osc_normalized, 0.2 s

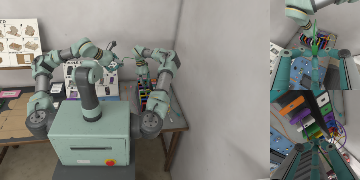R 548 -233 227, -21 -22 -95, -77 -56 30, 0, tips 0 -4 148, 6 5 150, -8 5 149. L 454 -72 444, 38 -65 -66, -58 -72 38, 12, tips 0 16 133, 14 -9 133, -9 -5 130. Base. Camera -402 -147 1002, 75 -1 -66, 0 -100 2

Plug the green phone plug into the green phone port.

[0.000, 0.000, 0.000, 0.000, 0.000, 0.000, 0.93, 0.000, 0.000, 0.000, 0.000, 0.000, 0.000, 0.000, 0.000, 0.000, 0.000, 0.000, 0.000, 0.000, 0.000, 0.000, 1.00, 0.000, 0.000, 0.000, 0.000, 0.000, 0.000, 0.000, 0.000, 0.000, 0.000, 0.000, 0.000]
